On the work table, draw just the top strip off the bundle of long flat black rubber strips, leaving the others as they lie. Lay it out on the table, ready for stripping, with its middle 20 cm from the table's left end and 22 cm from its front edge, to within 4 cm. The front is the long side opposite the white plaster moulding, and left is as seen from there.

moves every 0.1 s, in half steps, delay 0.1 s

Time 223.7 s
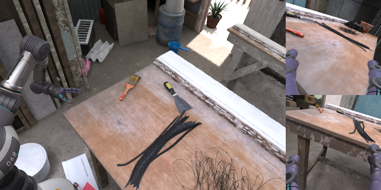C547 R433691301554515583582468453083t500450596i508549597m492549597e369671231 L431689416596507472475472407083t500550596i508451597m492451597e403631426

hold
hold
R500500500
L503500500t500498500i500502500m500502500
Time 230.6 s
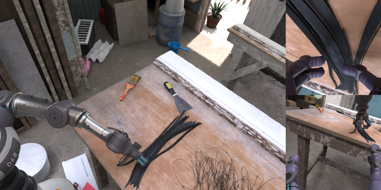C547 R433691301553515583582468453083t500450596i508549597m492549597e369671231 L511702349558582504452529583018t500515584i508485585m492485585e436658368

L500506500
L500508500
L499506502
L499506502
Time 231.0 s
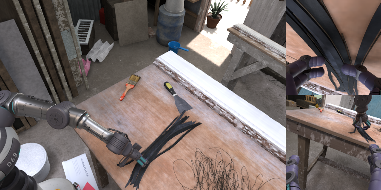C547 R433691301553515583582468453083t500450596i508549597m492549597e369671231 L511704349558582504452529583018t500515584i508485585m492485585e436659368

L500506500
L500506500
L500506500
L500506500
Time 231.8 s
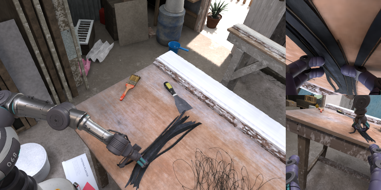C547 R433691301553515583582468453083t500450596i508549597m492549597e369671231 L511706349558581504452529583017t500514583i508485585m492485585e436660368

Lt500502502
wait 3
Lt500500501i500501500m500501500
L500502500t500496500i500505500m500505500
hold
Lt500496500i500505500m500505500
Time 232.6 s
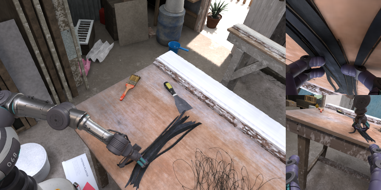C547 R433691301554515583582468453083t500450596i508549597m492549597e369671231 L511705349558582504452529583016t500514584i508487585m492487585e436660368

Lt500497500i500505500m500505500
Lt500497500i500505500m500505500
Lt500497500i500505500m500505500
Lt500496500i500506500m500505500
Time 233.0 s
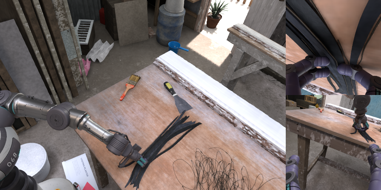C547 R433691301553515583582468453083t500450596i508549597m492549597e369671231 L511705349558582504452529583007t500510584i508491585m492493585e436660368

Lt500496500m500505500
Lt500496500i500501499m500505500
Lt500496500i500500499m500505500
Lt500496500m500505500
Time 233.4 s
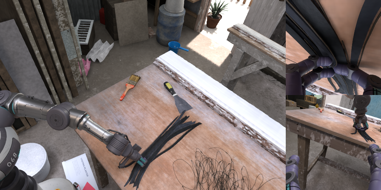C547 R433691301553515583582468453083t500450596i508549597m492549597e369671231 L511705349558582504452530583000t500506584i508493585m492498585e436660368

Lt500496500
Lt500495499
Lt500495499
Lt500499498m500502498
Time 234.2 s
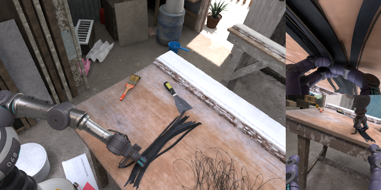C547 R433691301553515583582468453083t500450596i508549597m492549597e369671231 L511705349558582504452529583000t500502584i508493584m492502586e436659368

L500480500
L500476500
L499476502
L499478502
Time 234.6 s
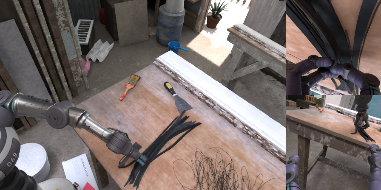C547 R433691301553515583582468453083t500450596i508549597m492549597e369671231 L511701349558582504453529583000t500502584i508493584m492502585e436656369

L500480500
L500486500
hold
hold
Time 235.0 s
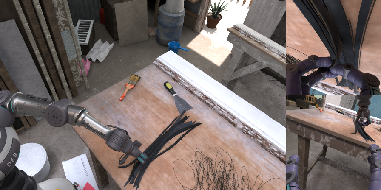C547 R433691301553515583582468453083t500450596i508549597m492549597e369671231 L511698349558582504453529583000t500502584i508493584m492502585e436655369

hold
L499498502
L497488510495500504500t500496497i500503499m500504497
L498476523490498507500t500494495i500505497m500506495
L495462539484494511500t500493494i500506497
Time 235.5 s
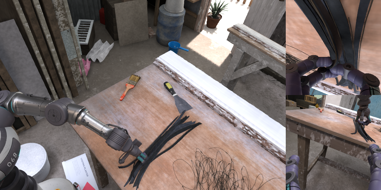C547 R433691301553515583582468453083t500450596i508549597m492549597e369671231 L511697350557582503452530583000t500502584i508493584m492502585e436654370

L492452554482492514500
L489448572480488513500t500494495
L488450586483484510500
L490456596488478509500
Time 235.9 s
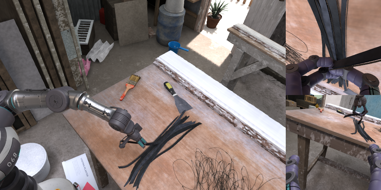C547 R433691301553515583582468453083t500450596i508549597m492549597e369671231 L509686363549587495443537574000t500501583i508494584m492504584e435644384

L491464601496476509500
L490472603500474510500
L486476602500470510500
L476482602496468505500
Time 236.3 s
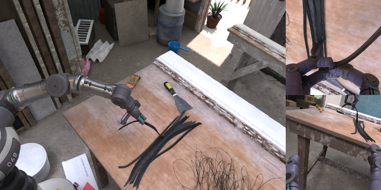C547 R433691301553515583582468453083t500450596i508549597m492549597e369671231 L507679384544590500429535561000t500501583i508494584m492504584e433642393

L462490597493466502500
L443494585490466500500e447458583
L428498569488468499500
L423508539487474500500
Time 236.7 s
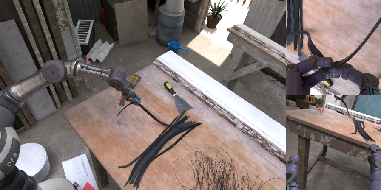C547 R433691301553515583582468453083t500450596i508549597m492549597e369671231 L500677402541591505417536542000t500501583i508494584m492504584e426636404

L426518512486482502500
L440522497488492503500
L456518495490496503500
L477510498
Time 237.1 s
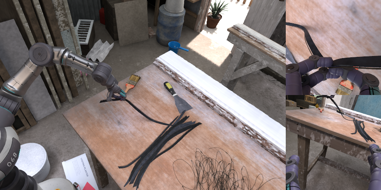C547 R433691301553515583582468453083t500450596i508549597m492549597e369671231 L484680406540591501412539527000t500501583i508494584m492504584e413629417

L491504498499500502500
hold
hold
hold
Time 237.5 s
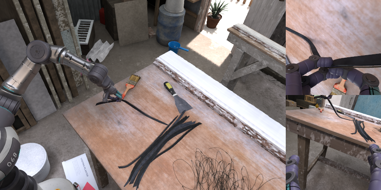C547 R433691301553515583582468453083t500450596i508549597m492549597e369671231 L482681406540592501411538526000t500501583i508494584m492504584e412629417

hold
hold
hold
hold
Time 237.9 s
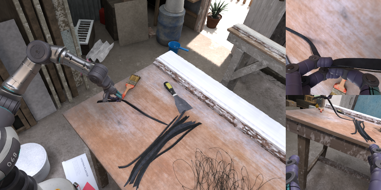C547 R433691301553515583582468453083t500450596i508549597m492549597e369671231 L482681406540592501411538526000t500501583i508494584m492504584e412629417

hold
hold
hold
hold
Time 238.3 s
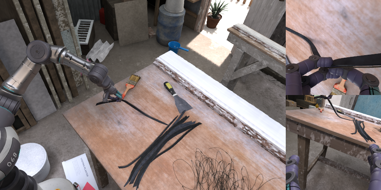C547 R433691301553515583582468453083t500450596i508549597m492549597e369671231 L482681406540592501411538526000t500501583i508494584m492504584e412629417

hold
hold
hold
hold
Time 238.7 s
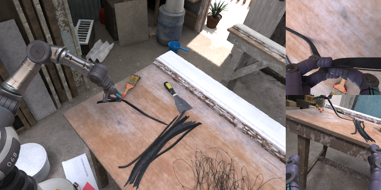C547 R433691301553515583582468453083t500450596i508549597m492549597e369671231 L482681406540592501411538526000t500501583i508494584m492504584e412629417

hold
hold
hold
hold
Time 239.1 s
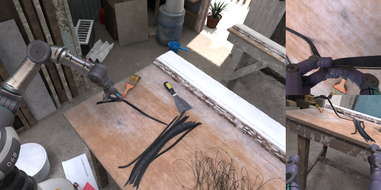C547 R433691301553515583582468453083t500450596i508549597m492549597e369671231 L482681406540592501411538526000t500501583i508494584m492504584e412629417

hold
hold
hold
hold
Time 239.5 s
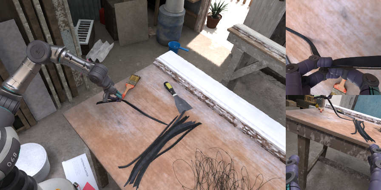C547 R433691301553515583582468453083t500450596i508549597m492549597e369671231 L482681406540592501411538526000t500501583i508494584m492504584e412629417

hold
L492506501496500502500
L482514501491502506500
L472522501487504510500
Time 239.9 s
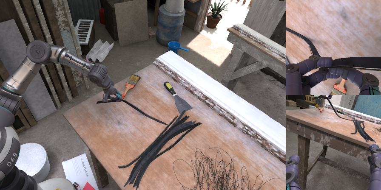C547 R433691301553515583582468453083t500450596i508549597m492549597e369671231 L481682406539592499411538525000t500501583i508494584m492504584e411630419

L466528502484504511500
L458536503480504513500
L453544502475504514500
L452550504472502514500e476546545
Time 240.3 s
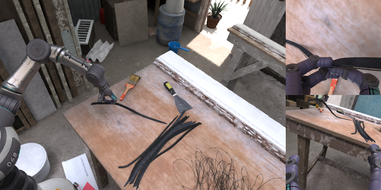C547 R433691301553515583582468453083t500450596i508549597m492549597e369671231 L474688406532594488409534524000t500501583i508494584m492504584e408633424

L456550505473502512500e475550544
L460546503476502509500
L466538502481502506500
L474528501488502503500
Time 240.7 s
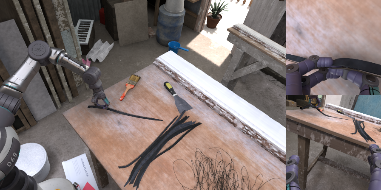C547 R433691301553515583582468453083t500450596i508549597m492549597e369671231 L464699407523592467406530519000t500501583i508494584m492504584e402644434

L483520500492502504500
L490510500496500502500
hold
hold
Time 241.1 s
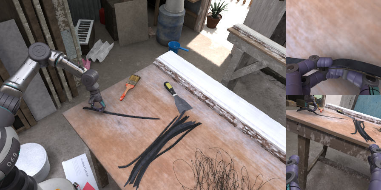C547 R433691301553515583582468453083t500450596i508549597m492549597e369671231 L460703407521590463406529518000t500501583i508494584m492504584e400646435

L500500500
hold
Lt500500498i500501499m500498499
Lt500510502i500493501m500487501
Lt500518502i500487501m500481502
Lt500519502i500486501m500480501
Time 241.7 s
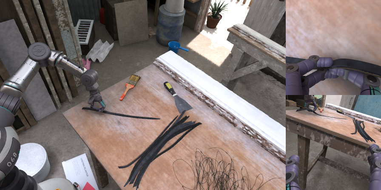C547 R433691301553515583582468453083t500450596i508549597m492549597e369671231 L460703407521590463406529518000t500505583i508491584m492498584e400646436

Lt500512501i500491500
Lt500505500i500496500
Li500499500
hold
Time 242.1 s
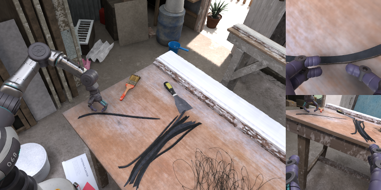C547 R433691301553515583582468453083t500450596i508549597m492549597e369671231 L460703407521590463406529518028t500520585i508481585m492481585e400646436

Lt500500499
L499496502
L497486508
L494470515504500498500
L488450519508498496500
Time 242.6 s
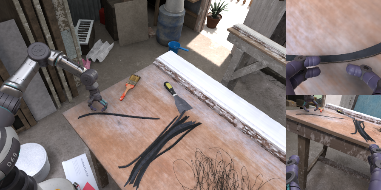C547 R433691301553515583582468453083t500450596i508549597m492549597e369671231 L460702407521590463406529518028t500520584i508481585m492481585e399646436

L482432517514498495500
L478422509519498494500e464502511
L478418503526496492500e475530516
L479424504527494490500e486528512
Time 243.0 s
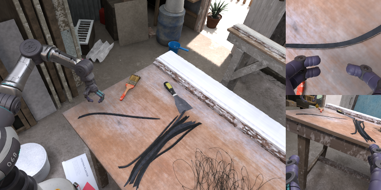C547 R433691301553515583582468453083t500450596i508549597m492549597e369671231 L457689410525593472407531520028t500520584i508481585m492481585e393644437

L480434503527494490500e494510505
L486452499520496493500e497498500
L490468500515496494500e500492497
L494484501e498496499
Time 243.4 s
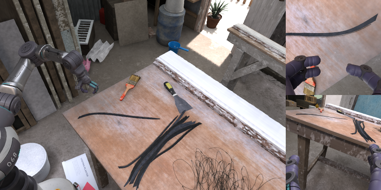C547 R433691301553515583582468453083t500450596i508549597m492549597e369671231 L453674411532594491408533522028t500520584i508481585m492481585e390648439

L498494499503500500500e501498498
hold
hold
hold
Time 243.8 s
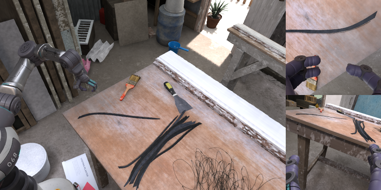C547 R433691301554515583582468453083t500450596i508549597m492549597e369671231 L452673411533594494409534523028t500520584i508481585m492481585e391647439

hold
hold
hold
hold
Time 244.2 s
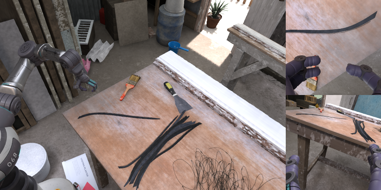C547 R433691301553515583582468453083t500450596i508549597m492549597e369671231 L452673411533594494409534523028t500520584i508481585m492481585e391647439

hold
hold
hold
hold
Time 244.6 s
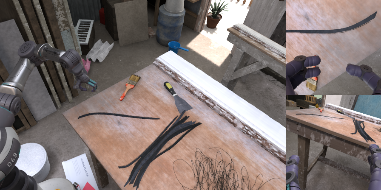C547 R433691301553515583582468453083t500450596i508549597m492549597e369671231 L452673411533594494409534523028t500520584i508481585m492481585e391647439

done
